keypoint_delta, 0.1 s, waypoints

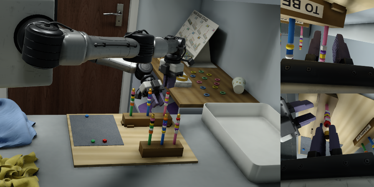R 192 630 1606, 0 100 0, 66 0 -75, 11. L 163 741 1653, 44 59 -68, 84 0 55, 26. Base. Camera 831, 4 39 92, 99 -11 0

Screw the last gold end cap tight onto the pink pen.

R501507500503500497497500504 L509505486 B500500500
